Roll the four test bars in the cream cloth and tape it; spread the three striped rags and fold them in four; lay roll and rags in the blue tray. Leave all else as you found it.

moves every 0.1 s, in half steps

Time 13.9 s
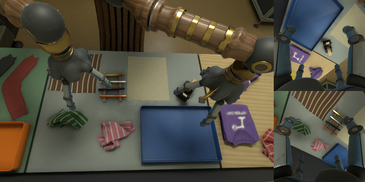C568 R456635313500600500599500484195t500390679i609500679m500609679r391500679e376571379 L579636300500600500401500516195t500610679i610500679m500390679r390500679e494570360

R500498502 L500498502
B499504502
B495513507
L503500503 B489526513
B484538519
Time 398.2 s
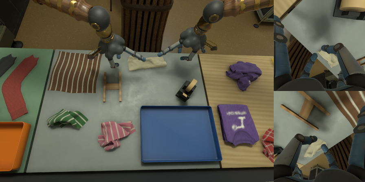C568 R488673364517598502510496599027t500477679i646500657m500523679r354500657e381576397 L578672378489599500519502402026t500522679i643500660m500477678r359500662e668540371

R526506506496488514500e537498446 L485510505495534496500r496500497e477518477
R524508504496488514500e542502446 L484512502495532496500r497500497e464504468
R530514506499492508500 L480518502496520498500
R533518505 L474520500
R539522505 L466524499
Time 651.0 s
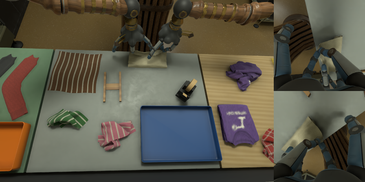C568 R508685393507600500496501600000t500492680i615500677m500509680r384500677e413573363 L556685396494600500561504421000t500509680i616500677m500492680r385500677e663602395

R501506503 L500506504495500502500
R500514504 L501514507490500504500
R500518506 L501520507488500504500
R500522504 L501524507487500505500
R499524502 L500526504489502506500
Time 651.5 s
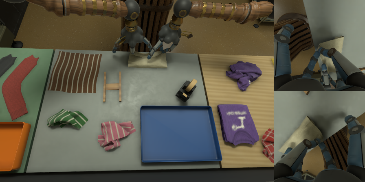C568 R508688393507600500496500600000t500492680i615500677m500510680r384500677e414576363 L556688397491599493561500421000t500509680i616500677m500492680r385500677e665603398

R499524497 L500526500491502505500
R500522496 L501522498492500503500
R500518496 L501518498494500504500
R499510497 L500510500
hold
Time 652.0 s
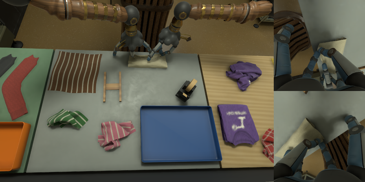C568 R508695392507600500496500600000t500492680i615500677m500510680r384500677e414578364 L556694396487598486560497420000t500509680i616500677m500492680r385500677e667603401

hold
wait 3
Rt500521485i506500497m499471478r494500497 Lt500479485i505500498m500528478r494500497
Rt500502495i519500490m499491491r481500490 Lt500497494i515500492m500508491r483500491
Rt500488499i520500489m500509498r479500488 Lt500513500i522500487m500490498r472500482
Rt500483501i520500487m500513500r484500489 Lt500514500i518500489m500486500
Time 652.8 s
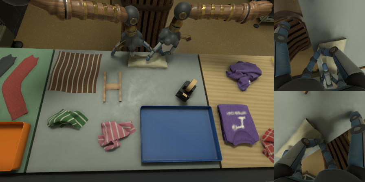C568 R508695392507600500496501600001t500489678i631500669m500509677r368500669e414578364 L556694396487598486560497420000t500511678i630500670m500491676r369500669e667603401

Rt500485501i514500489m500516502r487500490 Lt500514501i515500489m500483503r485500489
Rt500495500i510500492m500509502r490500492 Lt500505500i510500492m500491502
Rm500503501r493500494 Lt500501500m500497501
R500498504t500502500 Lt500499500
Rm500499500 Lm500501500
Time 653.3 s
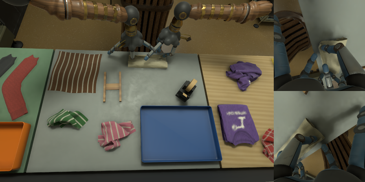C568 R508695392507600500496501600027t500477679i645500658m500524679r355500658e414578364 L556694396487598486560497420027t500524679i646500657m500476679r354500657e667603401

hold
R498500504 L500500504
hold
R500498504 L500498504
L498496504
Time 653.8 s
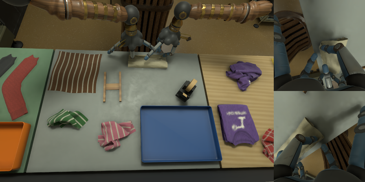C568 R508694393507600500496501600026t500477679i646500658m500523679r354500657e414578364 L556694397487598486560497420026t500523679i646500657m500477679r354500657e667603401

R498488504 L500488504e505498504
R498474504 L503476503502502501500e508490501
R498464506 L506464502504502500500
R498460506 L507458503504502500500
R497462501500506500500 L513460501503506497500
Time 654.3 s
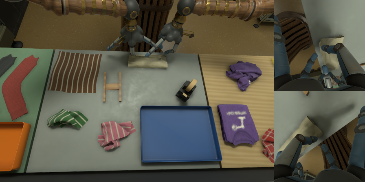C568 R508686393508600500496501600026t500477679i646500658m500523679r354500657e413574363 L558686397487598489559499419026t500523679i646500657m500477679r354500657e669600400

R496468498501512503500 L520466498504512495500
R498474499501514503500 L528468494505514493500
R500476496501514503500e491500505 L539470490505512493500
R500478494501514503500 L547474487502512494500
R499480491501512503500 L549476486502512494500e534440497
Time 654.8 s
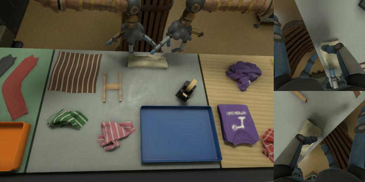C568 R507680391505600500510500600026t500477679i646500658m500523679r354500657e410573364 L568678395491599494548499412026t500523679i646500657m500477679r354500657e674587395

R499482491501512503500 L547478487504510495500
R499484491499514502500 L545482486504510495500
R502486490499518502500 L543486485502514494500
R505488487501522503500 L541490485502518494500
R509490484501526503500 L540490482502520494500
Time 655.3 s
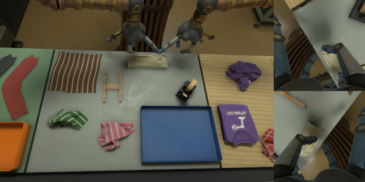C568 R508676388503600500526499596026t500477679i646500658m500523679r355501658e410573365 L580674390495600497536499407026t500523679i646500657m500477679r353501657e681570393

R511490483499528502500r501499501 L540492482503520493500
R514490482499526502500r499499499 L538492481503520493500r501499501
R515492485501524503500 L536494482502518494500
R514494486501520503500 L528494485502516496500
R511496489499516502500 L519496491502512496500
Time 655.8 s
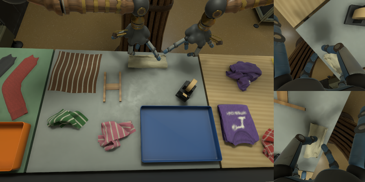C568 R512674383501600500547499588026t500477679i646500658m500523679r354500657e412578365 L590673385500600500520500402026t500523679i646500657m500477679r354500658e682556389

R504498495 L511498494
hold
hold
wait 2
L499498502
R499500502500502500500
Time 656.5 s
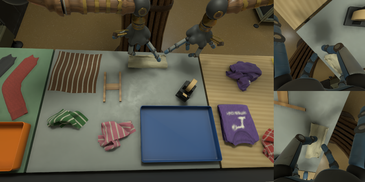C568 R512674383500600500549500587026t500477679i646500658m500523679r354500657e412579365 L591673385500600500518500402026t500523679i646500657m500477679r354500658e682554389

L497498503
R499498502
hold
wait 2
Rt500491503i497500503m500509503r503500503
Rt500466508i486500510m500534508r513500510
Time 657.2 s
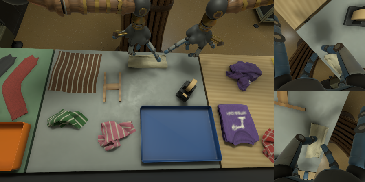C568 R512674383500600500550500587029t500475680i646500658m500524680r355500658e412579365 L591673385500600500519500402026t500523679i646500657m500477679r354500658e682554388

Rt500438506i474500517m500558507r526500517
Rt500436500i470500517m500571498r531500518
Rt500455494i477500511m500556492r523500512
Rt500473492
Rt500485495i495500502
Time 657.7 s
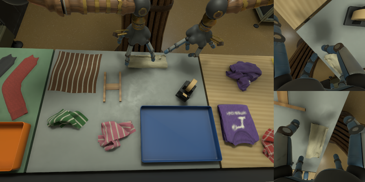C568 R512674383500600500550500587188t500398681i611500678m500605681r388500678e412579365 L591673385500600500519500402026t500523679i646500657m500477679r354500658e682554388

hold
Rt500498499i499500500m500501499r502500500
R499500502t500518500i493500500m500495500r507500500 L499500502500504500500
R502500501500502500500t500514500i488500500m500489500r512500500 L500500500500508500500
R505502498500504500500t500510500i488500500m500489500r511500500 L501500498498510499500
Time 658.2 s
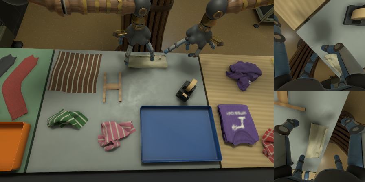C568 R512674383500600500550500586180t500404679i602500679m500603679r397500679e413579365 L591673384500600500516500401026t500523679i646500657m500477679r354500658e682553388

R505502498500504500500t500504500i489500500m500490500r511500500 L502498496498512499500
R507502499500504500500t500504500i489500500m500490500r511500500 L502498496500516500500
R508502497500506500500t500504500i489500500m500489500r511500500 L502500496500516500500
R508504497498506499500t500505500i489500500m500490500r511500500 L502500496500518500500
R510504498498506499500t500506500i488500500m500489500r511500500 L502500494500518500500
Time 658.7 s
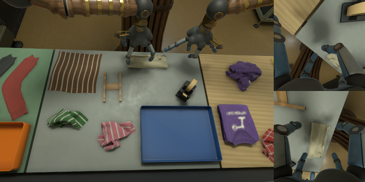C568 R515675381500600500554500584157t500410679i585500679m500586679r415500679e415581365 L592673383501600500501500400026t500523679i646500657m500477679r354500658e680549385

R512504498500506500500t500507500i488500500m500489500r511500500 L500500496500518500500e490488487
R512504496500506500500t500508500i488500500m500489500r511500500 L500500496500518500500
R510504496500506500500t500508500i488500500m500489500r511500500 L500498496500516500500
R510502498500506500500t500509500i488500500m500489500r512500500 L500498496500514500500
R510502498t500509500i488500500m500488500r512500500 L499500497500514500500
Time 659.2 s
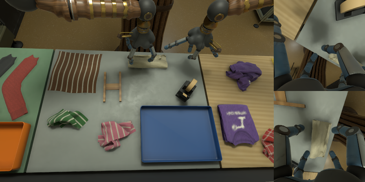C568 R518676380500600500559500581131t500421679i568500679m500572679r430500679e418584365 L592673381500600500487500401026t500523679i646500657m500477679r354500658e678545381

R510504498498504499500t500509500i488500500m500488500r512500500 L499500497500516500500
R510506498498504499500t500510500i488500500m500488500r512500500 L499500497500516500500
R512506498500504500500t500511500i488500500m500487500r513500500 L499500497500516500500
R514504497500504500500t500512500i488500500m500487500r513500500 L499498497500514500500e496492494
R514504497t500513500i494500500m500489500r506500500 L497498497500514500500e500502500
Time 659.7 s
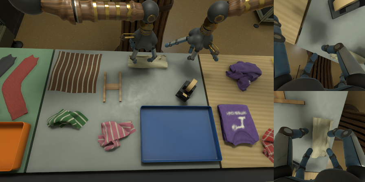C568 R522678379500600500562500578092t500439679i549500679m500551679r451500679e421586364 L592673380500600500471500404026t500523679i646500657m500477679r354500658e676542379

R512504496500502500500t500513500i495500500r506500500 L496500498500514500500e501510503
R512506496500504500500t500513500 L498500499500512500500e502512505
R514506497t500507498i489500497m500489497r512500497 L498500499500512500500
R513506499498502499500t500503500i499500500m500499500r501500500 L496500498500512500500
R512506498498504499500t500501500m500501500 L497500497498512499500
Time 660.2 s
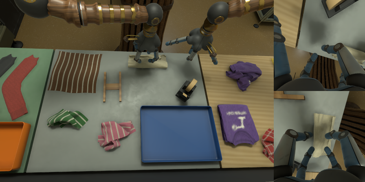C568 R525679377500600500564500577065t500455678i540500678m500540678r460500678e425589363 L592674379500600500460500408026t500523679i646500657m500477679r354500658e676543379

R512506496 L497498497498512499500
R514506497501502498500t500501500r498500500 L496498498500512500500
R513506499501502498500i501500500 L496500500500512500500e491494490
R512506498500504500500 L496500500500512500500e495502496
R510506498 L498500499500512500500e503506503
